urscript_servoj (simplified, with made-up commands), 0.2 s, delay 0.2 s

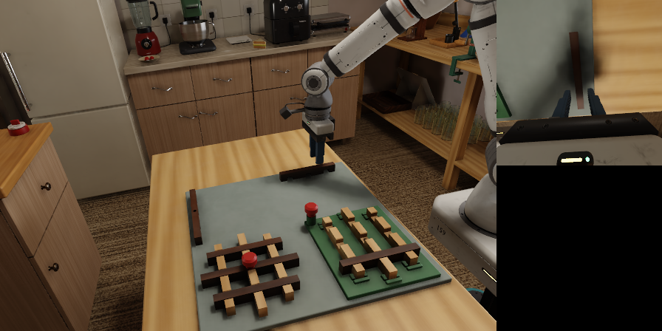R joints 38 16 115 0 49 -39, 416 -279 70, 0 0 -100, 0 -100 0, 32. Torso joints 402. Base. Camera 744 516 554, -14 -85 -51, -97 21 -9
servoj([0.6661, 0.2799, 2.0011, 0.0030, 0.8600, -0.6722])
rq_move(180)
set_torso([0.402])
set_base([0.000, 0.000, 0.0000])

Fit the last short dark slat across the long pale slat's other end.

servoj([0.6606, 0.3009, 2.0130, -0.0060, 0.8325, -0.6607])
